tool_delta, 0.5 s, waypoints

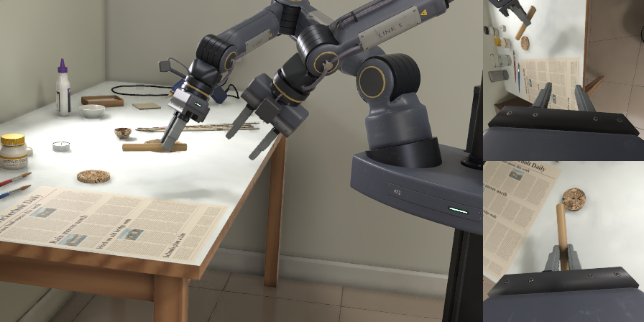R -146 382 1440, -45 87 -22, -36 5 93, 15. L 19 313 1209, -53 81 25, 77 59 -25, 46. Camera 463, 1 28 96, 100 -5 0

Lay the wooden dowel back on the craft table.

R504544511474500537485 L500500500500500499500
